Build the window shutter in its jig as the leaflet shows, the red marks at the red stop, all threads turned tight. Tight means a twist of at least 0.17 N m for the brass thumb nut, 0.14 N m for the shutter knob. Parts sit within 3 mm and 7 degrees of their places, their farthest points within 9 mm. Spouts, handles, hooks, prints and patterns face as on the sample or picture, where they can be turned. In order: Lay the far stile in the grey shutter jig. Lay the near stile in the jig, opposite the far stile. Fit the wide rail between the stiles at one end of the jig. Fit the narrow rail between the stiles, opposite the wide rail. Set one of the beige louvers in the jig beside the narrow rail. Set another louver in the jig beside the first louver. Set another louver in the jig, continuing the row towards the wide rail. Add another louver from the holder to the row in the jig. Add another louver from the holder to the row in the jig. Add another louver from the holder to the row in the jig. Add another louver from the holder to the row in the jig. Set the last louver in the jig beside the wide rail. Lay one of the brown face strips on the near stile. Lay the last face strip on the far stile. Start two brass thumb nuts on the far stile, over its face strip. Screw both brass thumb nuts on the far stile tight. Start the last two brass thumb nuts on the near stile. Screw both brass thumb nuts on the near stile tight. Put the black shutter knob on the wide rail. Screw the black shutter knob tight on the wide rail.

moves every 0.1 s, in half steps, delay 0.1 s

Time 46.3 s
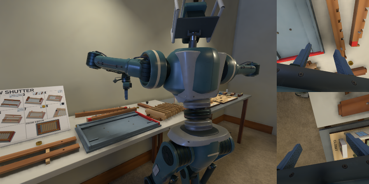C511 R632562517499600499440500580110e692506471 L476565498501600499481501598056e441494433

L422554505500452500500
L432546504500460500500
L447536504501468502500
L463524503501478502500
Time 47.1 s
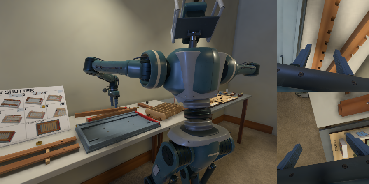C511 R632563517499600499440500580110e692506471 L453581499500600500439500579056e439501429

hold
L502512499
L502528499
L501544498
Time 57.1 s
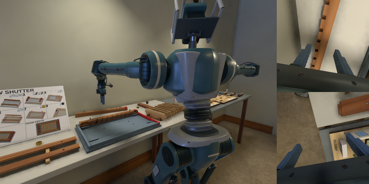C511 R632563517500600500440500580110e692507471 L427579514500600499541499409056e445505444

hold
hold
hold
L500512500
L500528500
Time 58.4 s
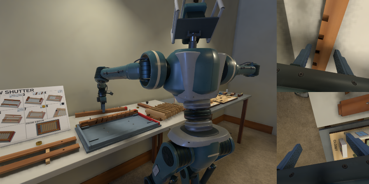C511 R632563517500600500440500580110e692507471 L427596514500600500541500409056e448514447

hold
hold
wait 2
L500500500500500500460
L500500500500500500460
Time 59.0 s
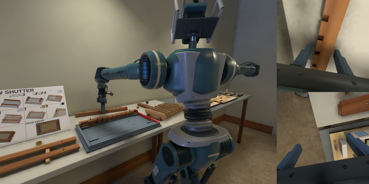C511 R632563517500600500440500580110e692507471 L427597514500600500541500409055e448514447

L500500500500500500460
L500500500500500500460
L500500500500500500464
hold
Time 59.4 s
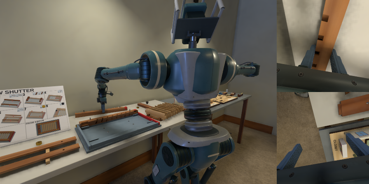C511 R632563517500600500440500580110e692507471 L427597514500600499541499409036e448514447

L500494500
L500482500
L500460494e489468485
L505438484
L512432465
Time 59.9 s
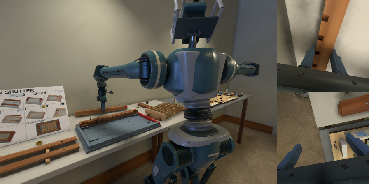C511 R632562517500600500440500580110e692506471 L427591513500600499541500409036e447511446

L518444442
L521460431
L520474435
L516484451
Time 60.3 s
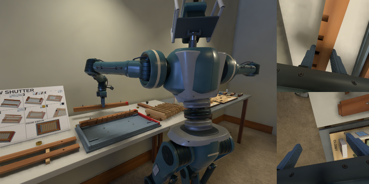C511 R632563517500600500440500580110e692506471 L431581501500600500541500409036e440503432

L512490465
L506494479
hold
L502498499
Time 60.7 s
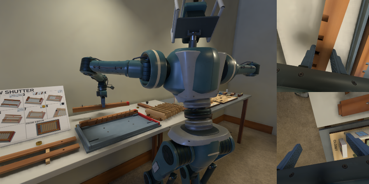C511 R632563517500600500440500580110e692506471 L433579495500600499541500409036e437501423

hold
hold
B500499500
B500494500
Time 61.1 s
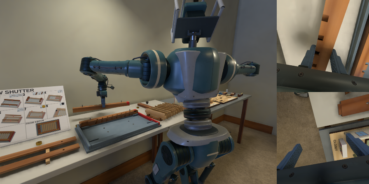C511 R632563517500600500440500580110e692506471 L433579495500600499541499409036e437501423

L500498500 B501488500
B502481501
B503475501
B503470501
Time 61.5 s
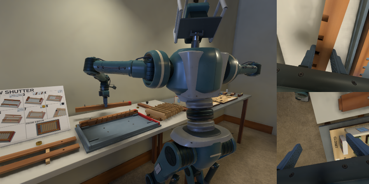C511 R639562520500600500440500580110e699506474 L440579497500600499541499409036e444501426

B503467500
B503465500
B504465501
B504466501
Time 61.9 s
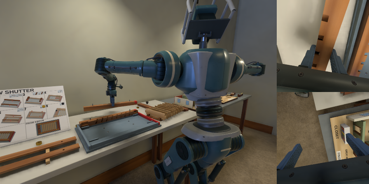C511 R651563525500600500440500580110e709506479 L451579503500600499541499409036e454501430

B503468501
B503471500
B503475501
B502480500
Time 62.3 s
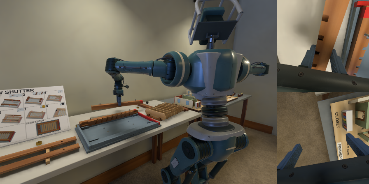C511 R663563531500600500439500580110e721506485 L463579508500600499541500409036e466501436

B501487500
B500494500
hold
hold
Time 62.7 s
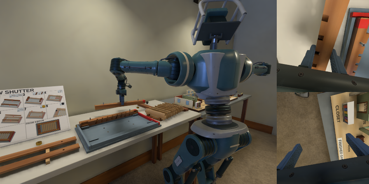C511 R667563533500600500439500579110e727506487 L468579510500600499541499409036e472501438

hold
hold
L501486498
L503474489
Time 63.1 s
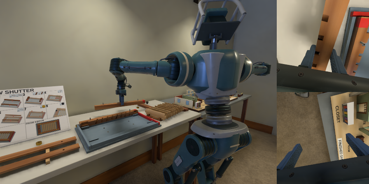C511 R667563533500600500439500579110e727506487 L467579509500600499541499409036e472501438

L508470466500498500500
L514478437500496500500
L518488415500494500500
L522494399498494501500
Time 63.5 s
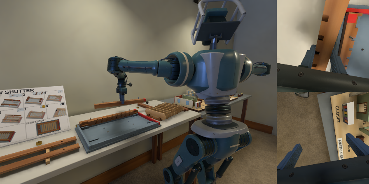C511 R667563533500600500439500579110e727506487 L470574500499600500543500410036e470500430

L524496394498494501500
L524496394500494500500
L524498392500494500500
L522498395498494501500
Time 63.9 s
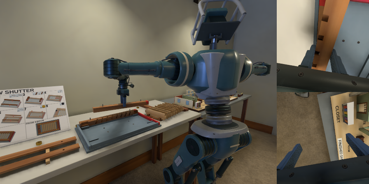C511 R667563533500600500439500579110e727506487 L475573478499600500547500412036e471504407

L522498395498492499500e538534392
L524498394499492498500
L525498396500494500500
L522498395498494501500
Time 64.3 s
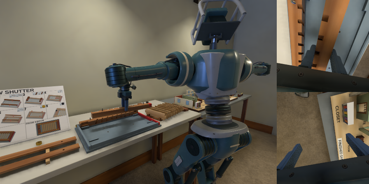C511 R667563533500600500439500579110e727506487 L480573453499600499552500415036e482513378

L522496395498494501500e582526400
L524498394498494501500e594524404
L523508403498494501500e594514419
L518520415498494501500e590502431
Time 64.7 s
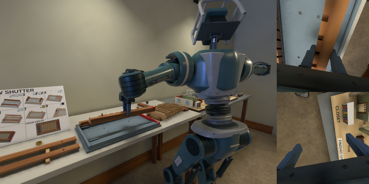C511 R667563533500600500439500579110e727506487 L485573434498600499555500417036e496517362

L512536444e562502458
L506548471
L501544489499498498500
L499530496e494484500
